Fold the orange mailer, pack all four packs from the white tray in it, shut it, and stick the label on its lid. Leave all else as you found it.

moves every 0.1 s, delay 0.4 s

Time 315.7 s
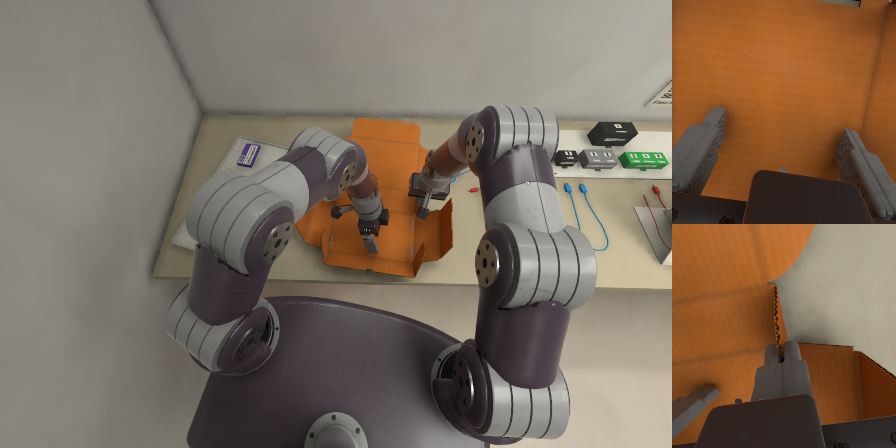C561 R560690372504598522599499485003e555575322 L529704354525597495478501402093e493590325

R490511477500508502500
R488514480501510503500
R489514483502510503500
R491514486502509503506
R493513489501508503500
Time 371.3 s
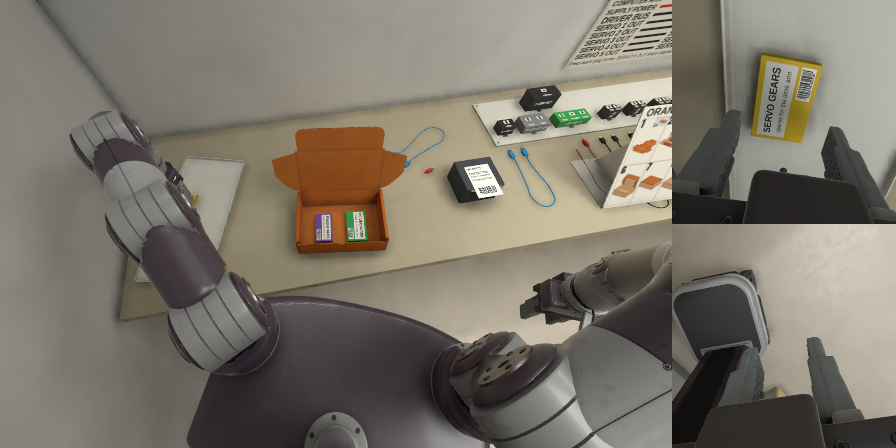C561 R601662286500600500598500478039e568546264 L381694377500600500598500481069e413591334

L501508499
hold
hold
L501499499500499500500
hold
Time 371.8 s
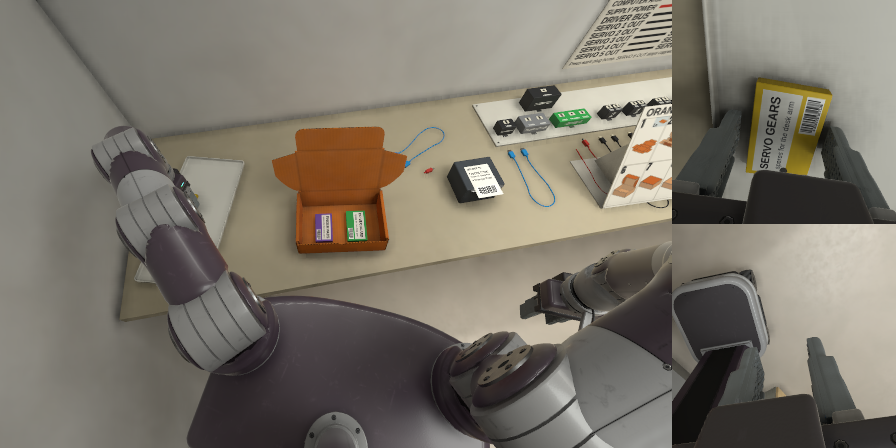C561 R601662286500600500598500478039e568546264 L381704379500600500598500481069e413602336

hold
L500498499500500500460
L500498499500500500460
L500499499500500500460
L501499499500500500490
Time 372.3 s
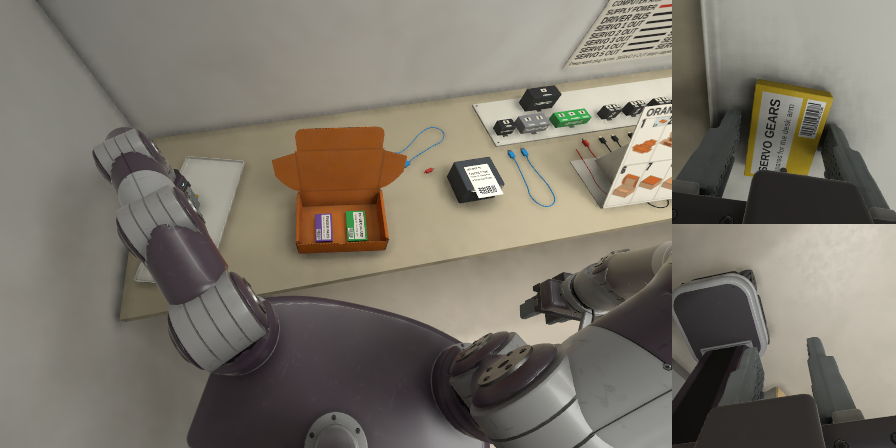C561 R601662286500600500598500478039e568546264 L381704379500600500598500482069e413603336

L501499499500500500490
L501499499500500500490
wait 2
L500497499
L500488499
L500477500
L500470500
L501468499
